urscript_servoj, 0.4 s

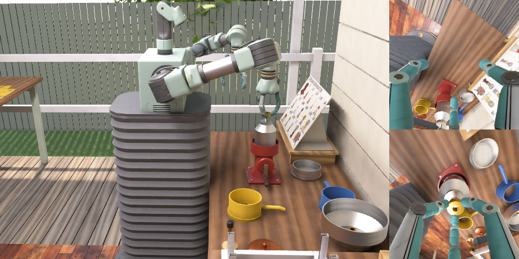R joints 112 12 -107 101 -97 90 -60, 446 0 308, 0 0 -100, 44 -90 1, 26, tips 0 -20 146, 21 11 146, -17 11 146. L joints 95 70 -72 131 -123 135 73, 339 329 349, 0 0 -100, 51 86 0, 108, tips 0 62 147, 54 -31 147, -54 -31 147. Torso joints 375. Base. Camera 210 -1627 861, -4 93 -36, 100 4 -1
servoj([1.9563, 0.2173, -1.8604, 1.7676, -1.7002, 1.5654, -1.0393]) # right
rq_move(208) # right
set_thumb([0.000, -0.020, 0.146]) # right
set_index([0.021, 0.011, 0.146]) # right
set_middle([-0.017, 0.011, 0.146]) # right
servoj([1.6603, 1.2255, -1.2507, 2.2838, -2.1543, 2.3487, 1.2657]) # left
rq_move(61) # left
set_thumb([0.000, 0.062, 0.147]) # left
set_index([0.054, -0.031, 0.147]) # left
set_middle([-0.054, -0.031, 0.147]) # left
set_torso([0.375])
set_base([0.000, 0.000, 0.0000])

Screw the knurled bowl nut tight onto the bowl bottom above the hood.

servoj([1.9504, 0.2179, -1.8621, 1.7780, -1.7065, 1.5586, -1.0260]) # right
rq_move(235) # right
set_thumb([0.000, -0.006, 0.140]) # right
set_index([0.001, -0.001, 0.135]) # right
set_middle([0.003, 0.003, 0.136]) # right
rq_move(60) # left
set_base([0.000, 0.000, -0.0001])
